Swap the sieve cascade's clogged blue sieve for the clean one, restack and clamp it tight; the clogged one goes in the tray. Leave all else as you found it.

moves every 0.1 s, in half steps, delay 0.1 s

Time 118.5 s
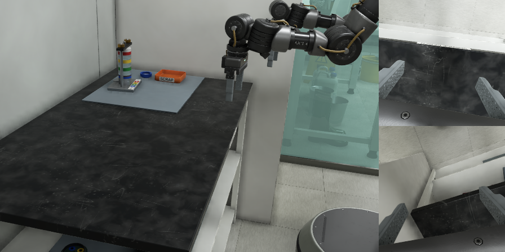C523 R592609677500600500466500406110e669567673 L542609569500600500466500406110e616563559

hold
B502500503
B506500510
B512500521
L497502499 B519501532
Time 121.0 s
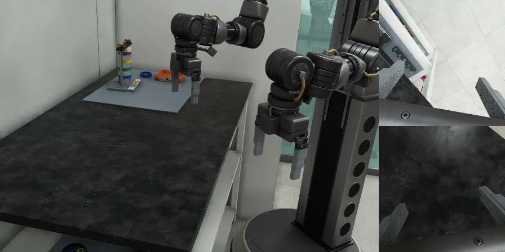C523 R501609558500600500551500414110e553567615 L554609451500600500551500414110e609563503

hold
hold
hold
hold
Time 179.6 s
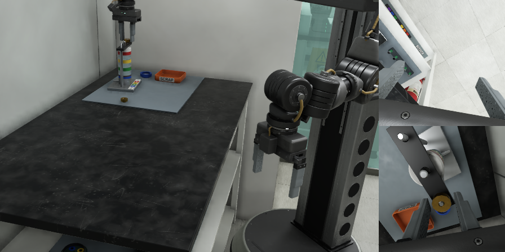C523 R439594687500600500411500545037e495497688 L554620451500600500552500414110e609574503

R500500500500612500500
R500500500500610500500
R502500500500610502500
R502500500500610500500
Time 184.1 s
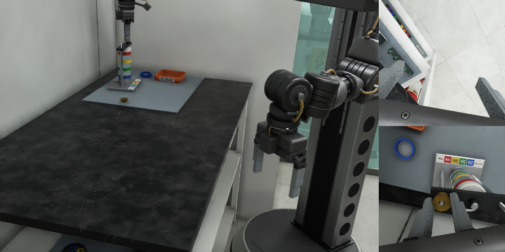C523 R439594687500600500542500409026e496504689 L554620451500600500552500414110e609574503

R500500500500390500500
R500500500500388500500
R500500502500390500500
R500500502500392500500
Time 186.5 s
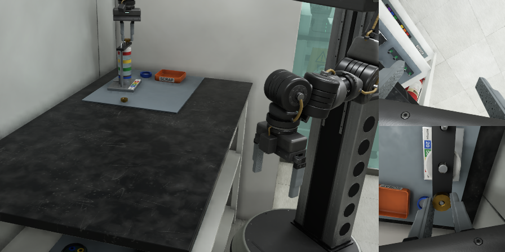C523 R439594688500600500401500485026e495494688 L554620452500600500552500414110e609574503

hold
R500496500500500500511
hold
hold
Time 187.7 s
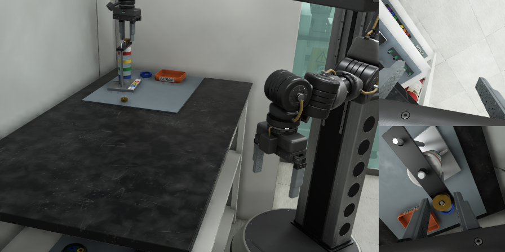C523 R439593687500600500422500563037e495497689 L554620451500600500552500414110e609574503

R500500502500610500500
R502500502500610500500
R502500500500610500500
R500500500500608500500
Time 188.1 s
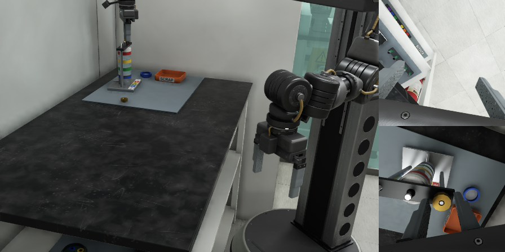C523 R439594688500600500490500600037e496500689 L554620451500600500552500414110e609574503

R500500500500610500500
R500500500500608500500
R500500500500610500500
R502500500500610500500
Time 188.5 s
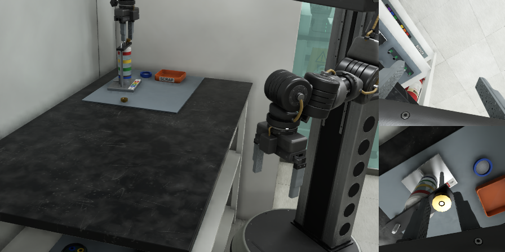C523 R439594688500600500557500582037e496502689 L554620451500600500552500414110e609574503

R500500500500610500500
R500500500500610500500
R500500498500608500500
R502500500500610500500
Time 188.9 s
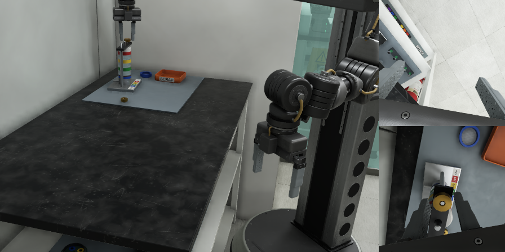C523 R439594688500600500600500506037e496506689 L554620451500600500552500414110e609574503

R500500500500608500500e502500500
R500500500500610500500
R500500498500612500500e497500496
R502500500500612500500
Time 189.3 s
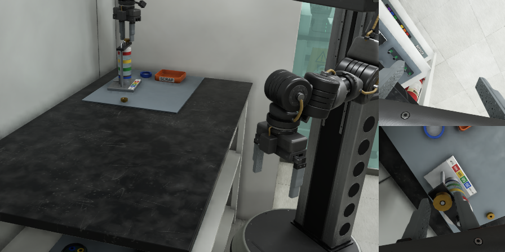C523 R439594688500600500574500433037e496506689 L554620451500600500552500414110e609574503

R500498500500608500500e502498500
R502500500500610500500
R500500500498610500500e500498500
R500500500498612500500
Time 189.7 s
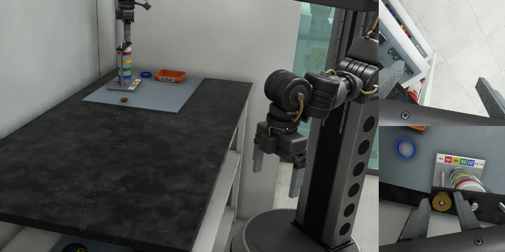C523 R439594687500600500514500401037e496506689 L554620451500600500552500414110e609574503

R500500500500610500500e500498500
R502502500500606500500
R502500500500600500500
R500498500500574500500
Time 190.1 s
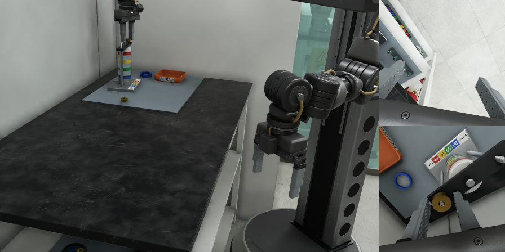C523 R439594687500600500433500426037e497507689 L554620451500600500552500414110e609574503

R500500500500536500500
R500500500500510500500
hold
hold
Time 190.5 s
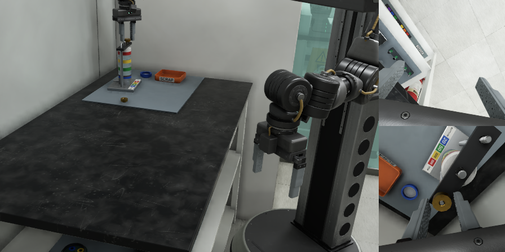C523 R439594688500600500422500438037e496508688 L554620451500600500552500414110e609574503

R500498498500498500492
hold
R500500500
R500500500500500500492
hold
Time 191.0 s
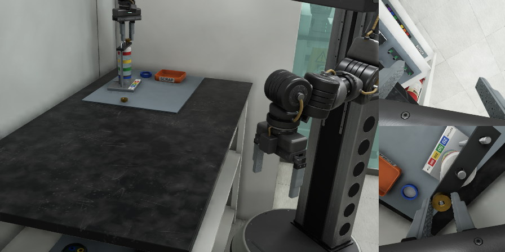C523 R439594688500600500422500437028e496507688 L554620451500600500552500414110e609574503

hold
R500500500500488500500
R500500500500464500492
R500500500500436500500
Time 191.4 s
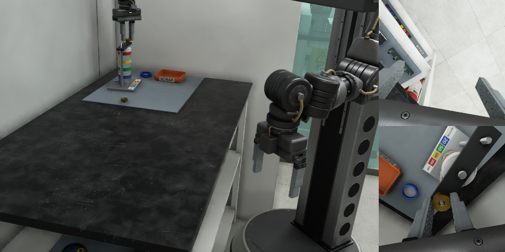C523 R439594688500600500424500435027e496507688 L554620451500600500552500414110e609574503

R500500500500410500500e503484504
R500500500500394500500
R500500500500392500500
R500500500500390500500
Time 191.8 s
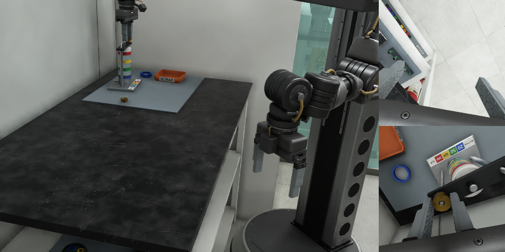C523 R439594687500600500474500404027e496505689 L554620451500600500552500414110e609574503

R500500500500390500500
R500500500500390500500
R500500500500390500500
R500500500500390500500
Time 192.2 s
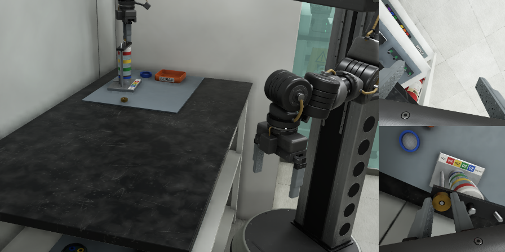C523 R439594687500600500551500414027e496503689 L554620451500600500552500414110e609574503

R500500500500390500500
R500500502500390500500e498482500
R500498502500390500500
R500498502502390500500
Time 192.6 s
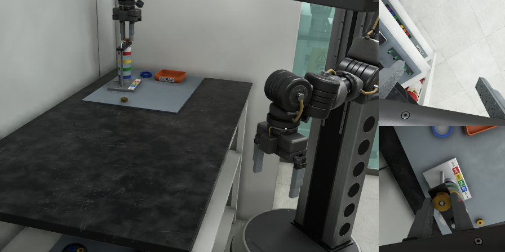C523 R439594687500600500599500487027e496500689 L554620451500600500552500414110e609574503

R500498500500392500500
R500498500500390500500
R500498500500388500500
R500498500500390500500
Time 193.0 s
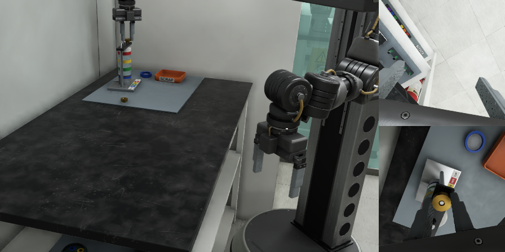C523 R439594687500600500579500562027e495497689 L554620451500600500552500414110e609574503

R498498500500390502500
R498498500500390502500e500496502
R498496500500390500500
R498496500500390500500e500500500
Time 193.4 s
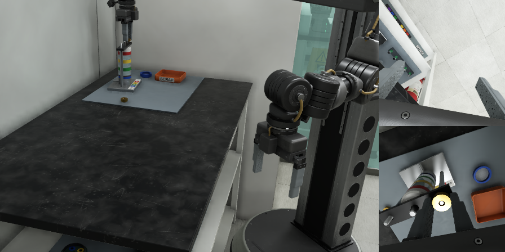C523 R439594687500600500520500598027e495496688 L554620451500600500552500414110e609574503

R498496500500392502500 Le500500500
R498496500500390502500e503502504
R500498500500390500500
R500502500500390500500e504508501
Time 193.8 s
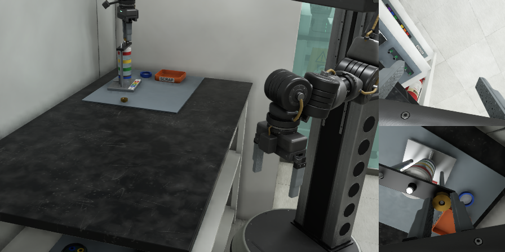C523 R439593687500600500444500583027e495495688 L554620451500600500552500414110e609574503

R500500498500390500500
R500498500500394500500
R500496500500400500500
R500498500500424500500
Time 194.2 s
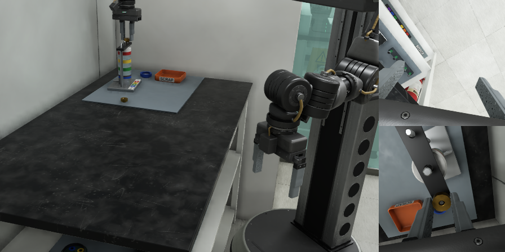C523 R439593688500600500400500510027e495495688 L554620451500600500552500414110e609574503

R502500498500464500500
R502500500500490500500
R500500500
hold
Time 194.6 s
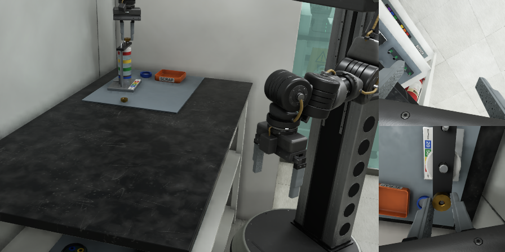C523 R439593687500600500401500484027e495494688 L554620451500600500552500414110e609574503

R500496500
R500486500
R502474498500502500500
R508466485500512500500
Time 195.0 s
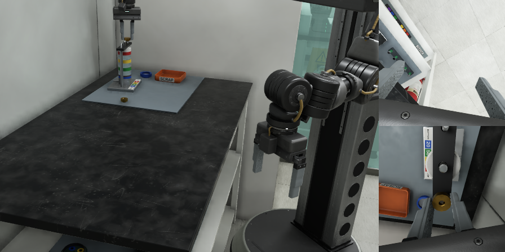C523 R439592688500600500401500484027e495494688 L554620451500600500552500414110e609574503

R519464467500526500500
R537470437500542500500
R549480411500552500500
R556488396500556500500
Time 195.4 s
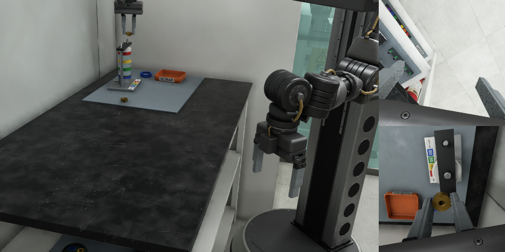C523 R443586680500600500400500502027e497489693 L554620451500600500552500414110e609574503

R559496389498558498500
R559510389498562498500
R558526392500566498500
R552552405500572500500
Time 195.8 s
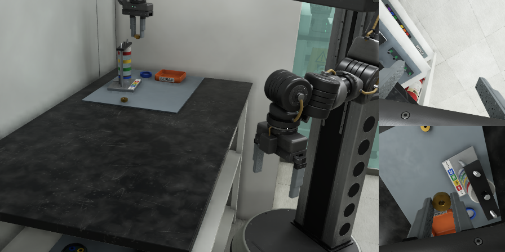C523 R455585658500600500410500543027e498490693 L554620451500600500552500414110e609574503

R542576420498574500500
R530600445498572500500
R519616469498568500500
R508624487498564500500
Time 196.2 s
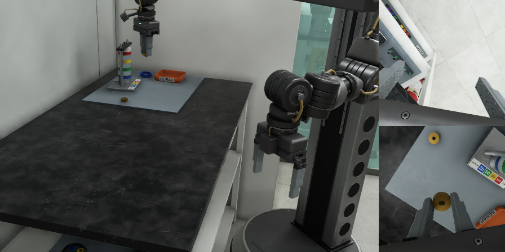C523 R464603640500600500448500585027e492503682 L554620451500600500552500414110e609574503

R502626498500560500500
R498616502500552502500
R500606502500546502500
R498578502500532502500
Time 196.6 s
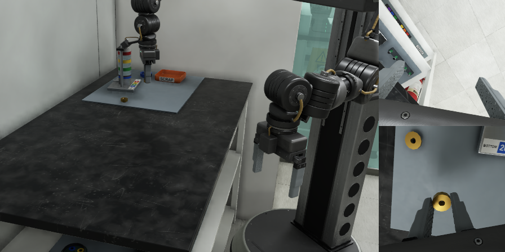C523 R465626639501600500482500598027e492515676 L554620451500600500552500414110e609574503

R498552502500518502500
R498532502
R500520502
R500508502
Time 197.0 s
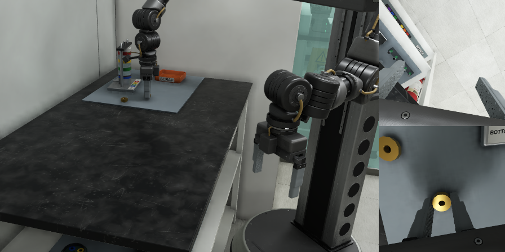C523 R465639639500600500499500600027e494524671 L554620451500600500552500414110e609574503

R500506502
hold
hold
R500506502500500500517
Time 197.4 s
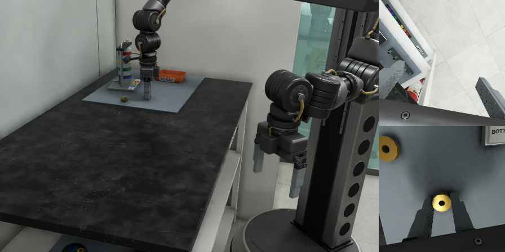C523 R465639639499600500499500600027e494525671 L554620451500600500552500414110e609574503

hold
hold
hold
hold
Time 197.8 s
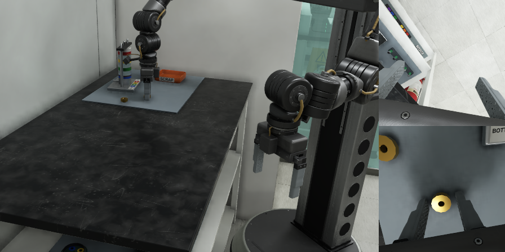C523 R465640639500600500499500600044e494525670 L554620451500600500552500414110e609574503

hold
R500492500500502500500
R500480500500508500500e495482507
R500456500500522500500
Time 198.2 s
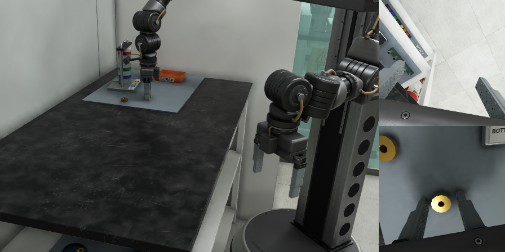C523 R465639639500600500499500600044e494525671 L554620451500600500552500414110e609574503

R500426500500536500500
R500400500500546500500
R500384500500554498500
R497378505500560498500
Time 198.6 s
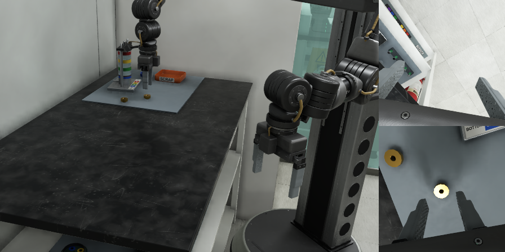C523 R465622639499600500527500596044e494513680 L554620451500600500552500414110e609574503

R492376511500566498500
R482382525500572500500e511442541
R468390543500578500500e510446535
R453412564500578498500
